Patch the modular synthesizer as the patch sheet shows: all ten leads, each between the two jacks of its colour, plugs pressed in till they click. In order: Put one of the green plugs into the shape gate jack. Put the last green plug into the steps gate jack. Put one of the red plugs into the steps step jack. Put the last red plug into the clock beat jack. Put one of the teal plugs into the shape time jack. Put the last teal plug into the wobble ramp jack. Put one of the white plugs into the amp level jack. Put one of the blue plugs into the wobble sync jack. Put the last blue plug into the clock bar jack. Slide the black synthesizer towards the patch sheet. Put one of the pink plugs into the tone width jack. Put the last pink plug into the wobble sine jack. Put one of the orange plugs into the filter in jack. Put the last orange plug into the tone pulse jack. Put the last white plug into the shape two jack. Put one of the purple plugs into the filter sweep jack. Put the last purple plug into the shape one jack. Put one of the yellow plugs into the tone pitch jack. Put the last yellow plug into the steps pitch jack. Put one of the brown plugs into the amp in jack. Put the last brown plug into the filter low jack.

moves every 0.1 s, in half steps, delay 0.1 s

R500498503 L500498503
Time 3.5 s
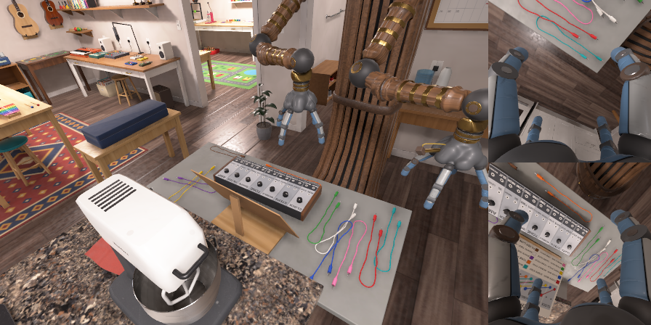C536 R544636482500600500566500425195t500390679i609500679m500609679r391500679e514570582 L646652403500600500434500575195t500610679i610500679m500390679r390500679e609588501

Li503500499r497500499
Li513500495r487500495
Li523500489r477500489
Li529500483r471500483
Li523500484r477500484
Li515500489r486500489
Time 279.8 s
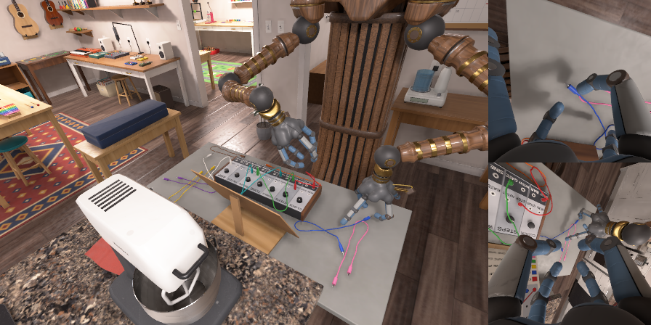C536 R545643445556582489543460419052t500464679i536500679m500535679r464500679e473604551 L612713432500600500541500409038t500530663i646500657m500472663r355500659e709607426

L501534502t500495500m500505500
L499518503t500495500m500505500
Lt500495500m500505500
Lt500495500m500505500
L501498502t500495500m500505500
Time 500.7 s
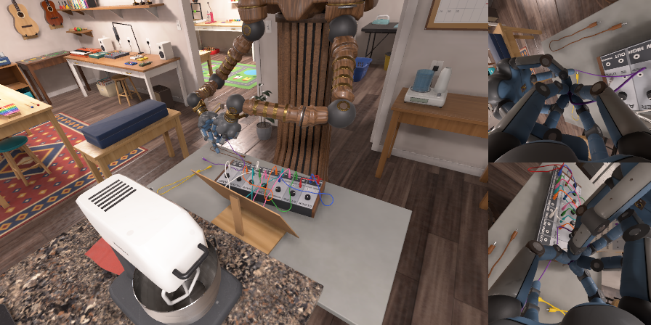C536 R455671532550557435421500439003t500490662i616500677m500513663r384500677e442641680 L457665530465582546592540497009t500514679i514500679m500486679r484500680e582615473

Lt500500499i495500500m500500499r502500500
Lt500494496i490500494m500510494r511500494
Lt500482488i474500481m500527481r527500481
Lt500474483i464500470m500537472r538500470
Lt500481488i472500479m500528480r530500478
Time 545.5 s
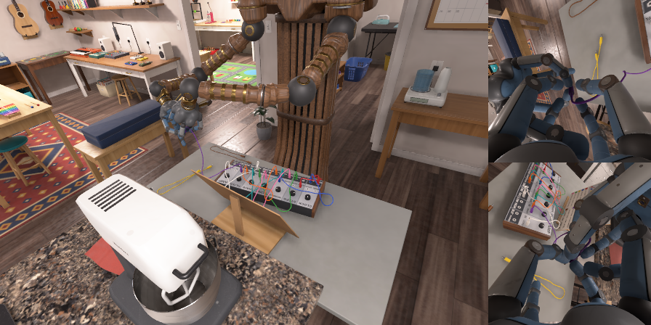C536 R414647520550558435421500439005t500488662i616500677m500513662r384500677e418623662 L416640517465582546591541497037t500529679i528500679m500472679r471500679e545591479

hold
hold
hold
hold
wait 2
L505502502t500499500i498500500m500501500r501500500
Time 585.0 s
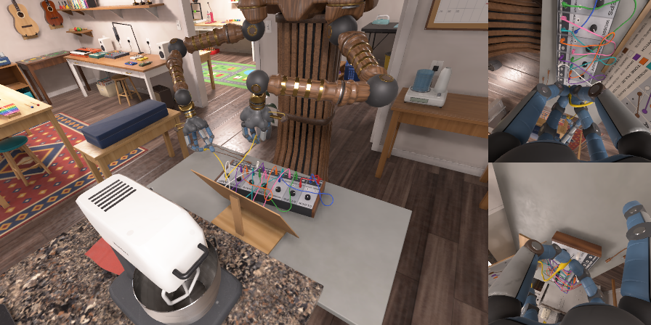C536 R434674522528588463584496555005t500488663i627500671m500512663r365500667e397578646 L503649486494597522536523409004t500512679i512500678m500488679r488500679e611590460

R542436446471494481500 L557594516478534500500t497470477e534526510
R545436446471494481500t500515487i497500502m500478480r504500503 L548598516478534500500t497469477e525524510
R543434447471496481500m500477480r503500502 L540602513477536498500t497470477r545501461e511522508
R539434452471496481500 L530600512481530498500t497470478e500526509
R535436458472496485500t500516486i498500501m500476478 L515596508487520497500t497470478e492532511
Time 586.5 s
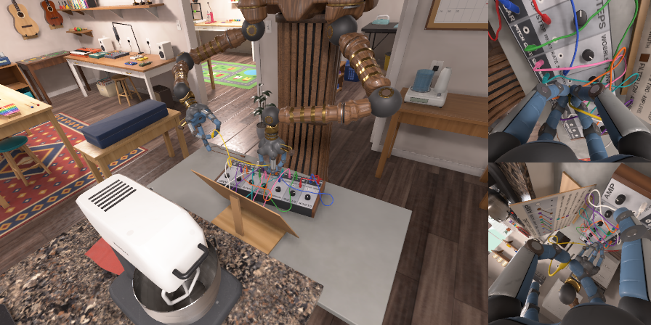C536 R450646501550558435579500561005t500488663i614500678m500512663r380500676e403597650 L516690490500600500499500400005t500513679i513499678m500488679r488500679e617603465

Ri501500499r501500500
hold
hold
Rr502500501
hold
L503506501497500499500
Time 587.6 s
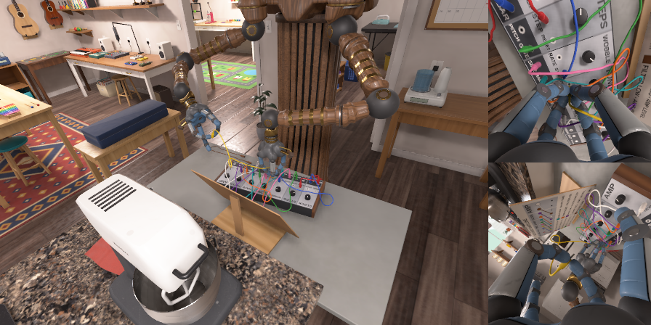C536 R450646501550558435579500561005t500488663i615500677m500512663r384500677e403597650 L516695489500600499499499400005t500513679i513499678m500488679r488500679e615605466

L500506504t500474483i466501474m500537472r537500471
L500506504t500472480i462501470m500540467r541500467
L502508504t500469478i459500466m500544463r544500463
L504508503t500469477
L504508500
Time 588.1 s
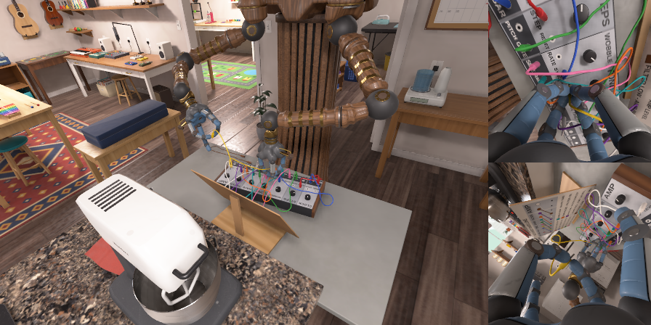C536 R450646501550558435579500561005t500488663i615500677m500512663r384500677e403597650 L516697490500600499499499400004t500513679i512500678m500488679r488501679e615606466

hold
L503506501
hold
hold
hold
L504508503t500463470i453500455m500550452r551499451
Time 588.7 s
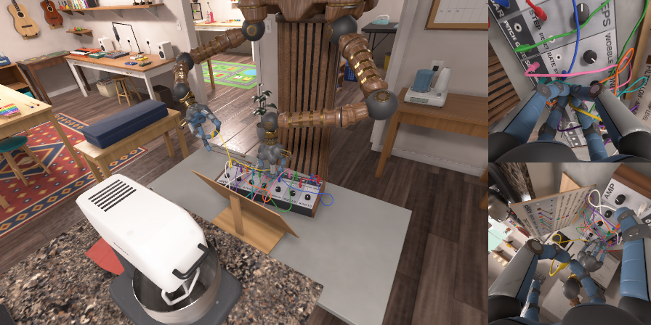C536 R450646501550558435579500561005t500488663i615500677m500512663r384500677e403597650 L516697489500600499499499400004t500513679i512500678m500488679r488501679e615606466

L504512503t500462469i451500453m500551450r552499449
L503516501i451501452m500552449r552499448
L503518501
L504518503t500462469
L504520503
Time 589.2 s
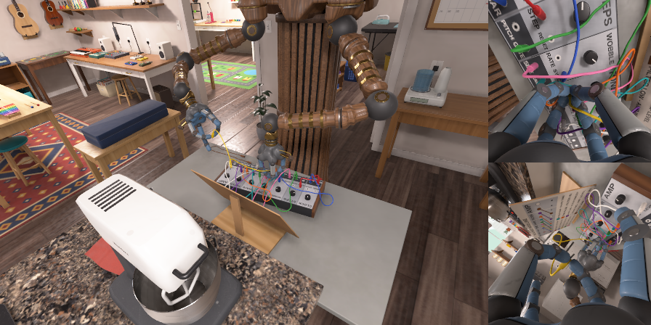C536 R450646501550558435579500561005t500488663i615500677m500512663r384500677e403597650 L516699489500600499500499400004t500512678i512500678m500489679r488501679e615607467

L503520501
R502498499
L503508501
L504504503
hold
hold
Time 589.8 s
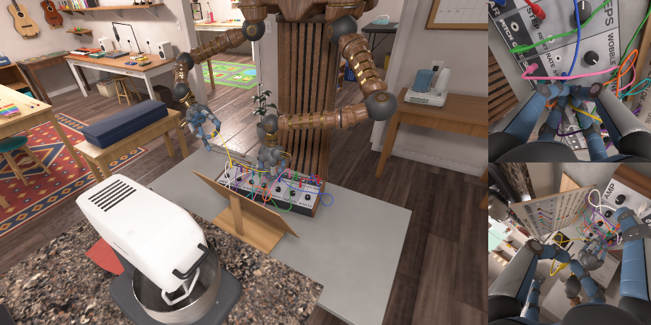C536 R450646501550558435579500561005t500488663i615500677m500512663r384500677e403597650 L516700489500600499500499400004t500512678i512500678m501489679r489501679e615607467

hold
L503498501500500500500
hold
hold
hold
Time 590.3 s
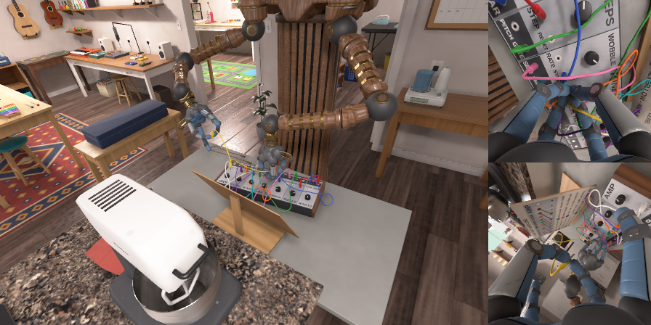C536 R450646501550558435579500561005t500488663i615500677m500512663r384500677e403597650 L516700489500600500500500400004t500512678i512500678m501488679r488500679e616607467

Rt500512490m501482485r501500500 L501500502t500465471i454500456m499549452r549500452
L501502502497502499500t500482484i473500476m499529474r529500474
Lt500509497i505500496m500495495r495499495
L501502502t500521500i523500501m500476500r477499500
Lt500525502i526500503m500473502r473499502
Lt500523503i526500504m500472504r472499504
Lt500516502i520500503m500479503r480499502
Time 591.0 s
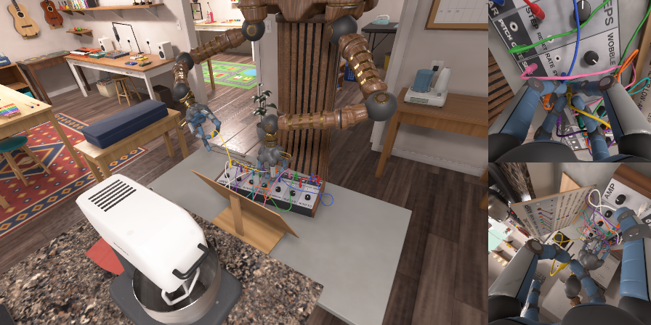C536 R450646501550558435579500561005t500488663i615500677m500512663r385500677e403597650 L516700489500600499499499400044t500534678i530500677m500470677r470501677e615607467

Lt500502501i514501502m500486502r486498501
Lt500495501
Lt500493500i506501502m501496501r494499502
Li503501502m501500501r497499502
Li501501501m501503501r500499502
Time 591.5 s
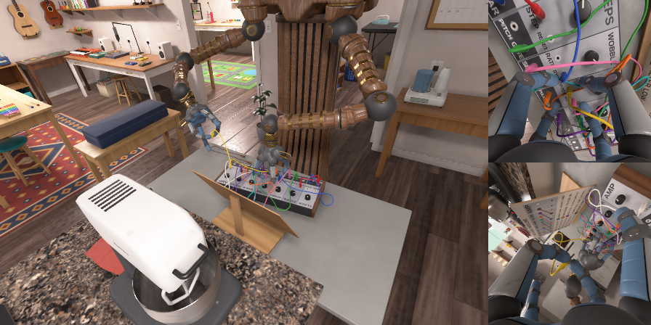C536 R450646501550558435579500561005t500488663i615500677m500512663r385500677e403597650 L516700490500600499499499400063t500537679i543499679m500454679r456500678e615607467

Li499502501m500507500r502500502
Li498502500m500509499r502500501
Li497502500r503500501
L503500501i497501500r503499500
Li497501500m500502500r503499500
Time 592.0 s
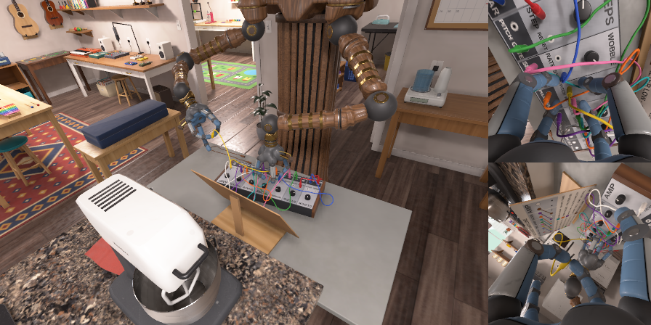C536 R450646501550558435579500561005t500488663i615500677m500512663r385500677e403597650 L516700490500600499499499400054t500536679i540500680m500463679r460500680e615607467

L503498501i497501500r503499499
L503496501r503499499
L503494501r503499499
L503490501i499501499
L501484502
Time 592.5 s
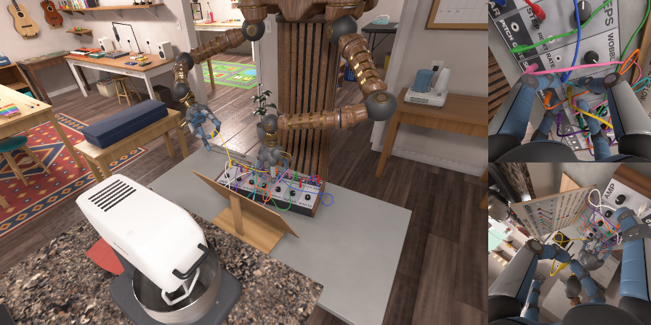C536 R450646501550558435579500561005t500488663i615500677m500512663r385500677e403597650 L516699489500600499499499400053t500536679i536501679m500464679r463500679e615607467

L501466502r502499499
L503432501
L503404501501494502500i501499500
L498392501507480505500
L492388497513464509500r499500500
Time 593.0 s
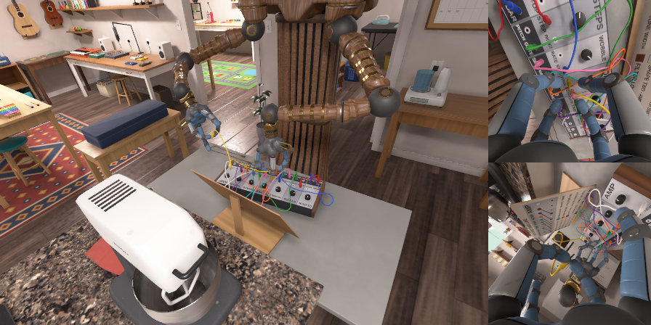C536 R450646501550557435579500561005t500488663i615500677m500512663r385500677e403597650 L516683490499600499503499400053t500536679i535501679m500464679r465499679e618600464

L481388494518456509500e511482495
L471390492521452507500r499501500e499484494
L462392490524450508500e488488495
L454396489525450505500e479488493
L449398487525450505500e469484491
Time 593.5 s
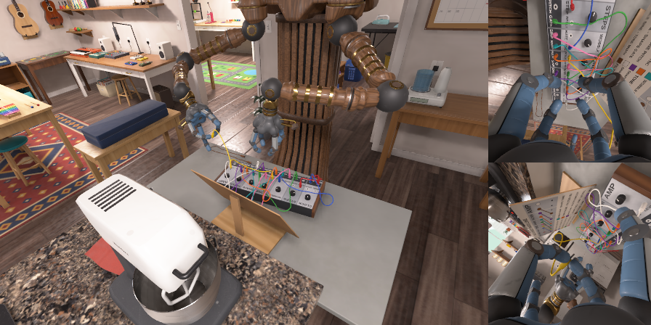C536 R450646501550558435579500561005t500488663i615500677m500512663r385500677e403597650 L508652488488598514544518412053t500536679i536500679m500464679r464500679e618595462

L444400486526452503500e462482490
L439404486528452502500e451480491
L433408486530452501500e449478492
L428412485530452501500e445476492
L422418483530454498500e437476494
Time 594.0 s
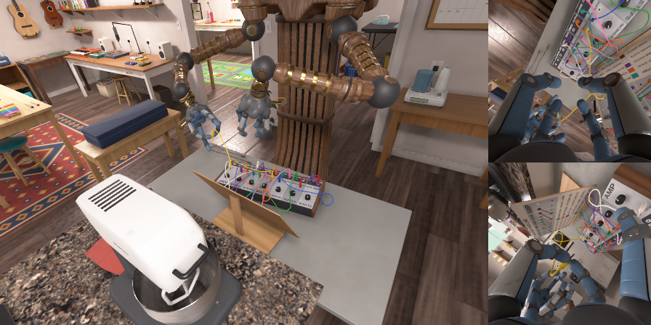C536 R450646501550558435579500561005t500488663i615500677m500512663r385500677e403597650 L490626484477592531577537448052t500536679i536500679m500464679r464500679e606589460

L416428484531456496500e429478497
L413444487531458496500e429484502
L417472499529462495500e436498507
L433498509521472496500e449510510
L462516514511486499500e473518509
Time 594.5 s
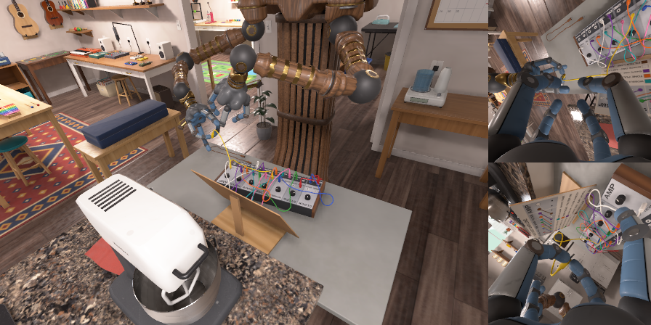C536 R450646501550558435579500561005t500488663i615500677m500512663r385500677e403597650 L467611482467583544591540492052t500536679i536500679m500464679r464500679e588585460

L483530520e488524508
L486544525499498503500e489530510
L480558532e484534512
L473570540e477540516
L470574542e473540518
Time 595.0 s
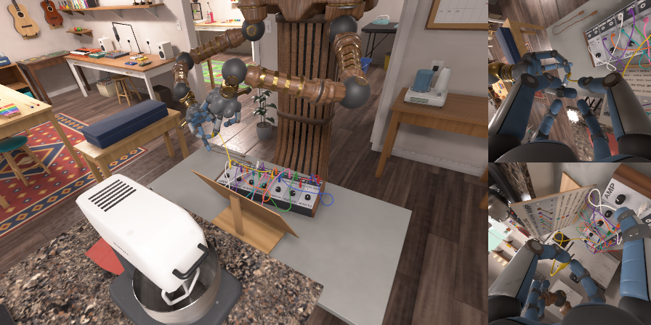C536 R450646501550558435579500561005t500488663i615500677m500512663r385500677e403597650 L459623489465582545591540497052t500536679i536500679m500464679r464500679e584593463

L472570538e476538519
L478558533e479532517
L487542524e484524512
L495524516e488514508
L499508507e493506504
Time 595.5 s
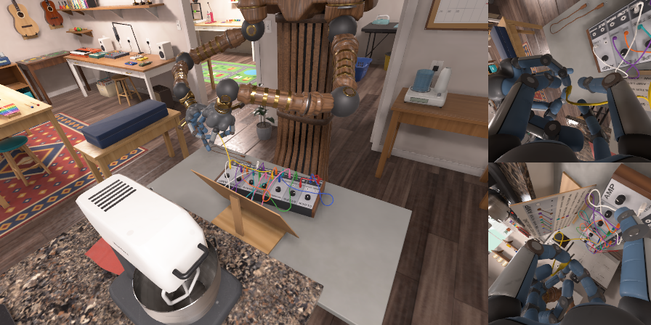C536 R450646501550558435579500561005t500488663i615500677m500512663r385500677e403597650 L453640498465582545591540497052t500536679i536500679m500464679r464500679e580601467

Le494500501
L503498501
hold
Lt500495500i496500500m500505500r504500500
hold
Lt500495500i496500500m500506500r504500500
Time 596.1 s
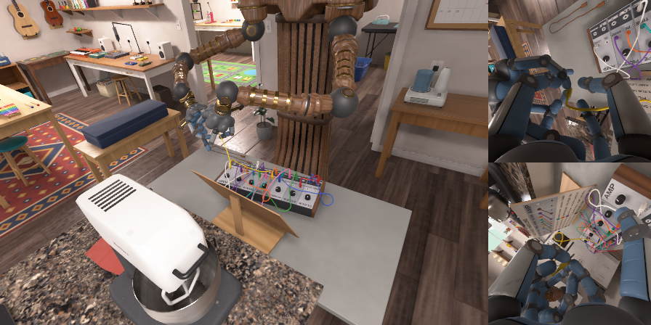C536 R450646501550558435579500561005t500488663i615500677m500512663r385500677e403597650 L452640498465582545591540497048t500534679i534500679m500466679r466500679e580601467

Lt500495500i495500500m500506500r505500500
Lt500495500m500506500
Lt500495500i495500500m500506500r505500500
Lt500495500i495500500m500506499r505500500
Lt500495500i495500500m500506499r505500500
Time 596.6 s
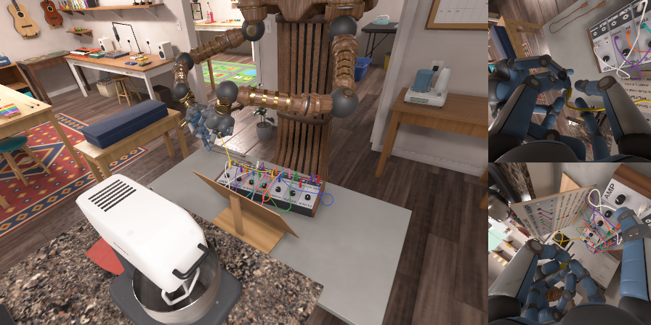C536 R450646501550558435579500561005t500488663i615500677m500512663r385500677e403597650 L452640498465582545591541497032t500526679i528500679m500474679r472500679e580601467

Lt500495500i495500500m500506500r505500500
Lt500495500i495500500m500505500r505500500
Lt500495500i495500500m500505500r505500500
Lt500495500i494500500m500506500r505500500
Lt500495500i494500500m500506500r505500500
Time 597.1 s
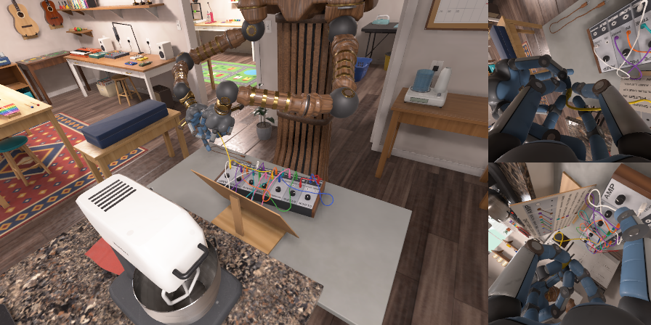C536 R450646501550558435579500561005t500488663i615500677m500512663r385500677e403597650 L452640498465582545591541497017t500518679i522500679m500481679r479500679e580601467

Lt500495500i494500500m500506500r505500500
Lt500495500i494500499m500502499r506500500
Rt500514488m501478481 Lt500495500i493500499r506500500
Rt500517485m501475477 Lt500500499i494500499r506500499
Rt500519482m501472472 Li499500499m500501499r506500499
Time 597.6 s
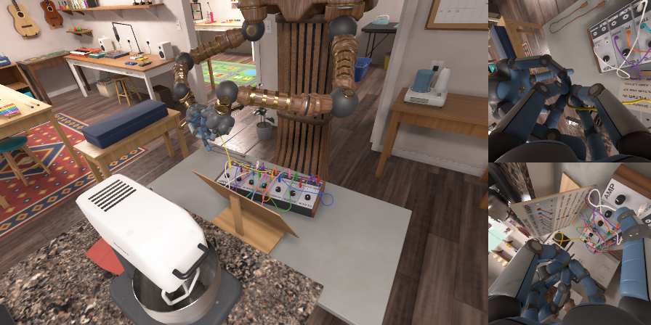C536 R450646501550558435579500561005t500488663i615500677m500512663r385500677e403597650 L452640498465582545591541497009t500512680i515500680m500484680r486500680e580601467

Rt500521480m501469468 Lt500489494i486500492m500515492r514500492
Rt500523477m501466464 Lt500477487i470500479m500531480r529500479
Rt500521480i499500501m501469468r501500501 Lt500473483i462500472m500538472r536500471
Rt500518483i494500502m501473474r506500502 Lt500478486i467500477m500533477r531500477
Rt500515487i492500503m501477480r507500503
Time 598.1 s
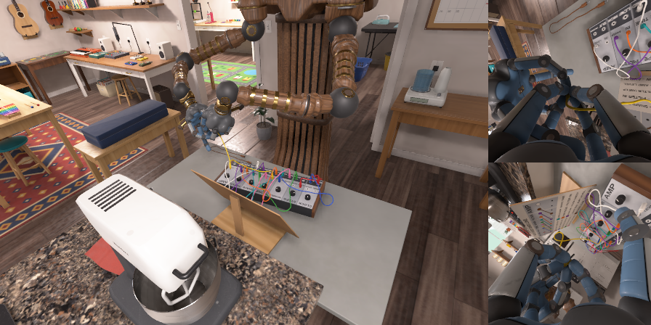C536 R450646501550558435579500561004t500488663i615500677m500512663r385500677e403597650 L452640498465582545591540497005t500509678i513499679m500485679r489500678e580601467

Rt500512490i496500502m501481485r504500501
Ri501500500r499500500
Ri504500498r496500498
hold
Rt500496500i499500500m500510499r502500500
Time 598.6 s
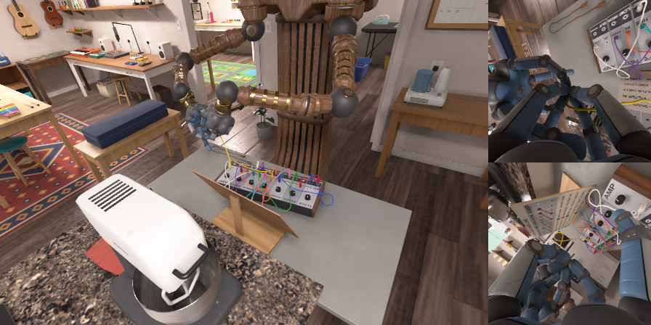C536 R450646501550558435579500561004t500488663i612500678m500512663r387500678e403597650 L452640498465582545591540497005t500510678i514499679m500485679r489500678e580601467

Rt500490506m500514505
Rt500487507m500520511
Rt500492507m500513509
Rt500500502m500501504 Lm501533476r530499478
Rt500504501i499500500m500495503
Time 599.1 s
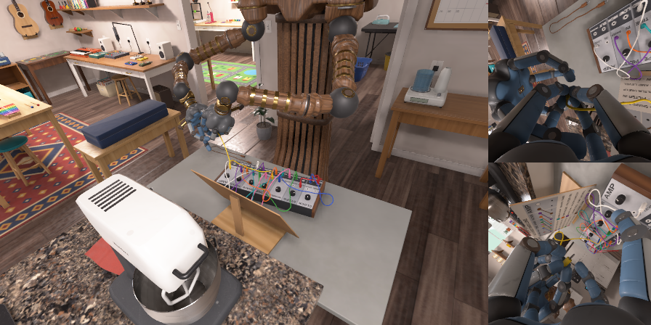C536 R450646501550557435579500561032t500477670i611500679m500529672r390500679e403597650 L452640498465582545591540497005t500510678i514499679m500485679r489500678e580601467

Rm500494502
Rt500502502m500497503
Rt500498504m500501504
Rt500495505m500503504
Rt500493506m500503503
hold
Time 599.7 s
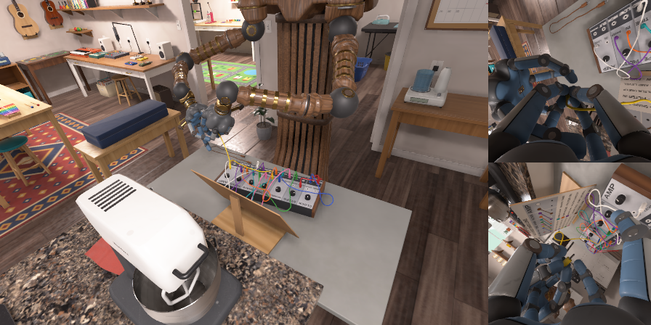C536 R450646501550557435579500561033t500475677i609500679m500527678r390500679e403597650 L452640498465582545591540497005t500509678i514499679m500485679r489500678e580601467

hold
R487496522t500500495i530500484m500502485r470500484 L517498485t500478485i467500476r529499479
R469492545t500495486i528500486m500504484r472500486 L531498464
R455488563i525500486r476500486e511504557 L541498453
R455490567i515500489r486500489e512500559 L544498449
R475498548504498503500i510500492r494500495 L540500460498504501500
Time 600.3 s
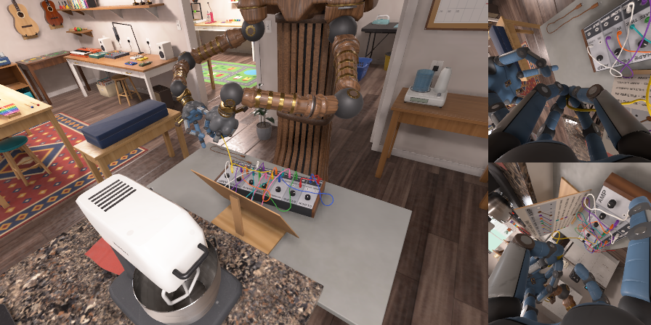C536 R442644511549558435580500560041t500469665i638500665m500530663r362500665e405597664 L458640490465582545591541497005t500509678i514499679m500485679r489500678e587601465

R504510525505498506500t500499499r490500491 L539502470494508501500e521492494
R527524522510496511500 L552506461487514502500m501534476e531486491
R536534531514496515500t500500498r495500496 L573508446483520502500e547486490
R543540541516496519500r496500496 L591508437480524501500t500477484i465500474m501536474r530499477e557486489
R546544544516494519500t500500499r497500497 L597510434478526500500t500474481i462500470m501539469r534499473e558486491
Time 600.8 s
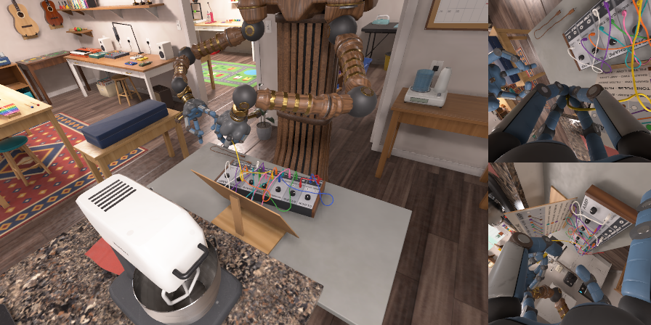C536 R445651521545567441578502562043t500468663i646500658m500531663r356500659e403589666 L474642477469586540589541482005t500509678i514499679m500485679r489500678e600599463

R546546547519494520500r499500499 L598510431478526500500t500471479i459500466m501543465r538499469e562484494
R544546547519494520500 L598512431478528500500t500470477i457500463m501544463r539499467e563482496
R545546545519494520500 L600514437479530499500i457500464e562484498
R545546545521494519500 L604518444479528497500t500471478e564488502
R545546545521494519500 L608522457480528496500e571492507
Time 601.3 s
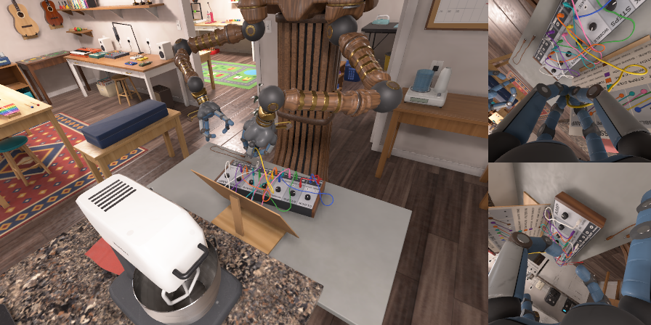C536 R456665534534583456574506567043t500468663i646500658m500531663r354500657e399579660 L501646458477593529580535451004t500509678i513499679m500485679r489499678e620596463

R545546545521492519500 L611528476480530496500e576498514
R545548545521492519500 L611534503482530495500e581502520
R545548545521494519500 L606540530481530494500e580506525
R545548545520494517500 L592542555481530494500e572510529
R543550546520492517500 L579544574483530493500e563512529
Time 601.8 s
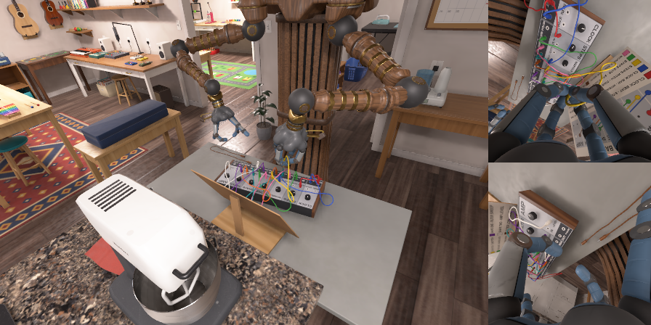C536 R468679547520594474569505572043t500468663i646500658m500531663r354500657e398581646 L531656457486598516563521425004t500509678i513499679m500485679r489499678e644597470

R542552544521492519500 L570548586485530492500e554512527
R541554542521492519500 L562554590487530491500t500473481i460499469m501541468r535499473e541512524
R539556539521492516500 L558564585487530491500t500474481i461499470m501540469r534499474e531512522
R534558537521494516500 L551574575487530491500t500473480i460499468m501542467r535499472
R526560525515494513500 L534584550491522491500t500474481i461499469m501541468r534499473
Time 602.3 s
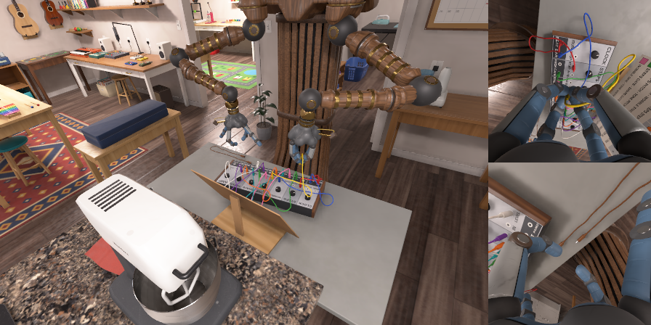C536 R478694559505600493563502578043t500468663i646500658m500531663r354500657e401590625 L550672480496600504539505408004t500509678i513499679m500485679r489499678e657601477

R514558515511496508500 L516586523495514494500t500479485i468499476m501535475r527499480
R506546508 L504568509i468499477r527499481
R502528504 L500542504t500479486i468501477m500533477r530501477
R499512503 L500516504
Re502506504 L502502504
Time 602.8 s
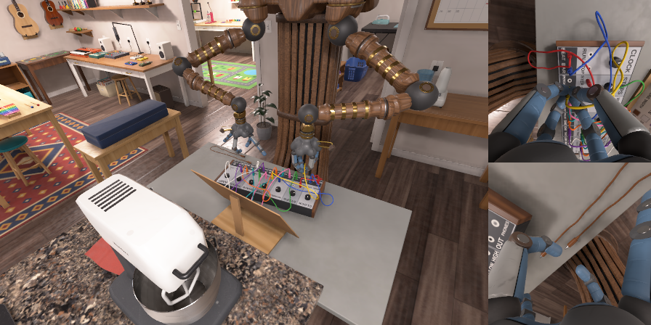C536 R481707562500600500561499579043t500468663i646500658m500531663r354500657e404596619 L553691484500600500530500405005t500509678i513499679m500485679r489500678e657607480

R501498502
L500498500
hold
hold
L499498503
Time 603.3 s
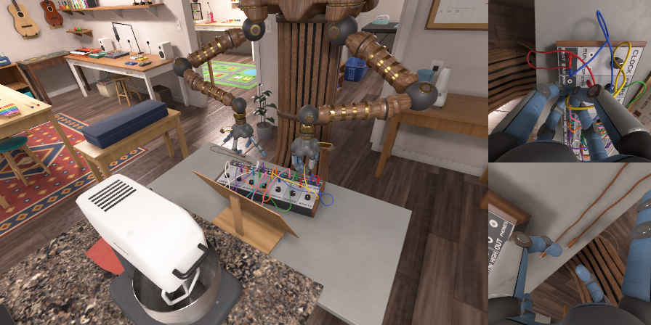C536 R481707562500600500561499579043t500468663i646500658m500531663r354500657e404597620 L553691484500600500531500405005t500509678i513499679m500485679r489500678e657607480

R496500502
L499500503
L499500503
R501498502
hold
L501504502502500499500
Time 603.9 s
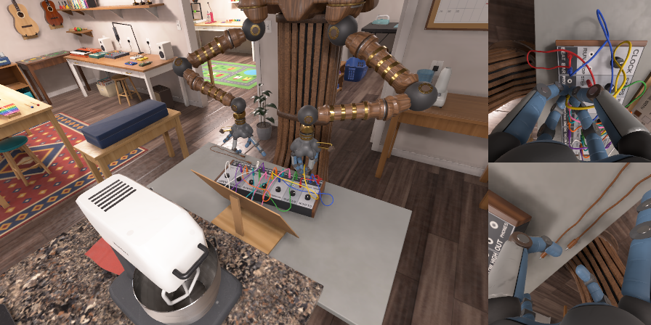C536 R480707562501600500561499579043t500468663i646500658m500531663r354500657e404597620 L553691484500600500531500405005t500509678i513499679m500485679r489500678e656607480

L502516499503500496500
L504522498504502496500
L504520498505500497500
L500514500
L499508503
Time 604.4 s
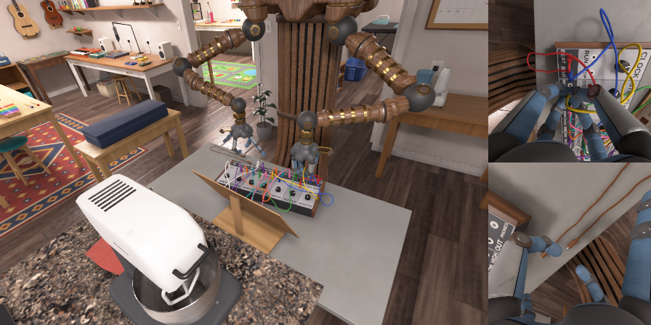C536 R480707561501600500561499579043t500468663i646500658m500531663r354500657e404597620 L553696484502600504531503405005t500509678i513499679m500485679r489500678e655608480

L497506504
L497504504
L497504504
L501504502
L503504501
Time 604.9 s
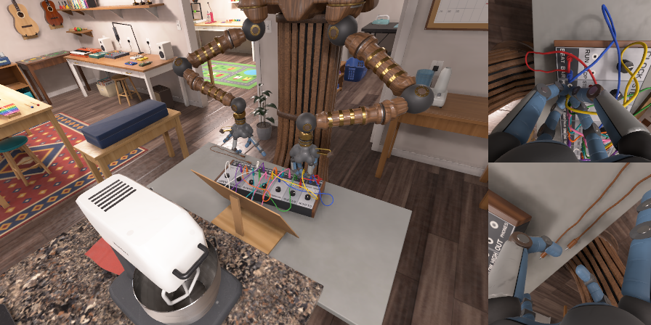C536 R480707562501600500561499579043t500468663i646500658m500531663r354500657e404597620 L553697484502600504531503405005t500509678i513499679m500485679r489500678e654609480

L501504502
L501504502
Lt500477484i466501475m500535475r532500475
Lt500474482i462501471m500538471r535500472
Lt500472479i459501466m500542466r539500467
Lt500471478i457500465m500543465r540500465
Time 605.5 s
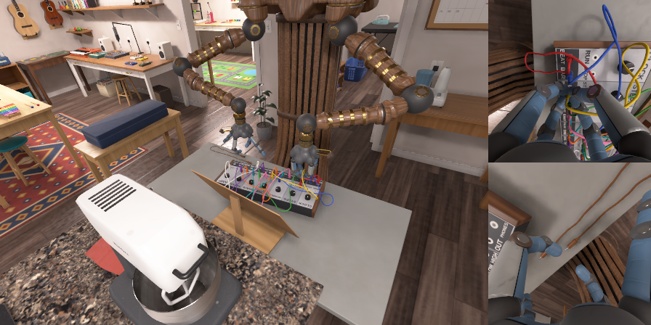C536 R480707562501600500561499579043t500468663i646500658m500531663r354500657e404597620 L553698484502600504531503405004t500509678i513499679m500485679r489500678e654610480

L501502502t500465471i451500454m500550454r547500455
L501508502t500464470i449501451m500552451r548500452
L501512502t500464469
L501514502i449501450m500552450r549500451
L501516502499500498500t500464470r548500452
L501518502
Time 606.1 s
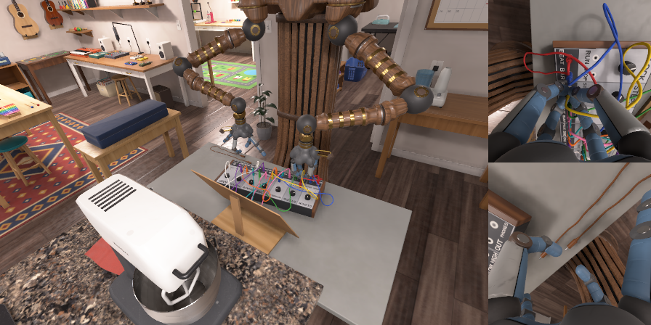C536 R480707562500600500561500579043t500468663i646500658m500531663r354500657e404597620 L553699484502600504530503405004t500508677i513499678m500485679r490499678e654610480

L502518504
L502518504
L502510504
L502504504
L502500504
hold
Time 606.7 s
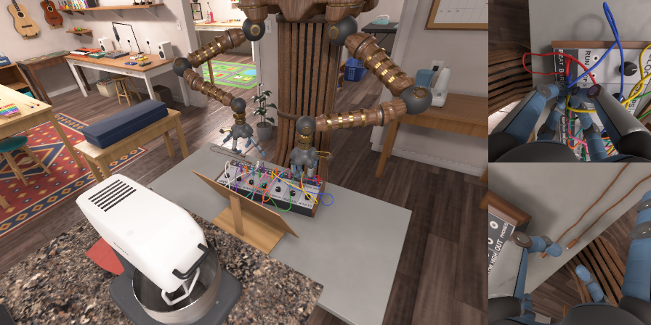C536 R480707562501600500561499579043t500468663i646500658m500531663r354500657e404597620 L553701484503600504530503405004t500509677i513499678m499485679r490500678e653611480

hold
R501518502500496500500t500506500m500495500
R501540502501494502500
R502548504498494501500
R502542504498496501500t500505500m500495500
R501526502500498500500t500505500m500495500
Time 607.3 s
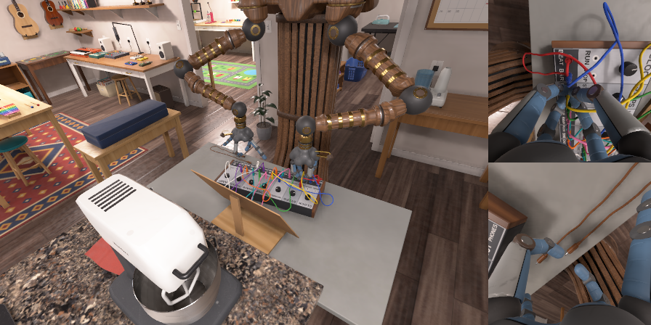C536 R480715562500600500558500582033t500474663i646500658m500527663r354500657e406601619 L553701484503600504530503405004t500509677i513499678m499485679r490500678e653611480

R501512502t500500499m500499500
R501510502t500505497i498500501m500492496r503500503
R501514502t500501500i500500499m500498500r501500500
R501512502t500506497i499500501m500492495r503500502
R499508503t500510494i499500501m500485490r504500504
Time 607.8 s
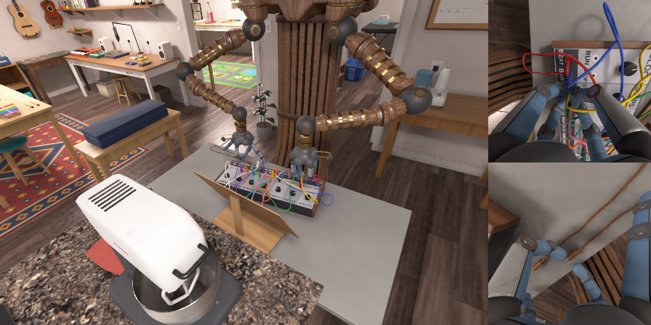C536 R480720562500600500557500582021t500479661i641500662m500520661r356500659e407603618 L553701484503600504530503405004t500509677i513499678m499485679r490500678e653611480

Rt500499502i503500497m500502502r495500496
Ri504500496r495500496
Rt500493505r495500495
Rr498500498
Rr498500498
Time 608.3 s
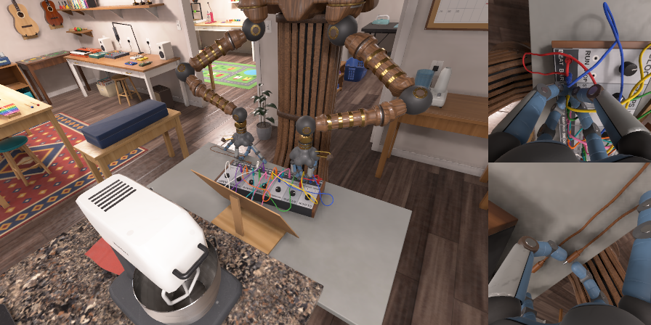C536 R480720562500600500557500582022t500479663i645500658m500521662r356500660e407603618 L553701484503600504530503405004t500509677i513499678m499485679r490500678e653611480

Rr497500497
Rt500504500m500496500
Rt500505500m500495500
Rt500505500m500495500
Rt500505500m500495500
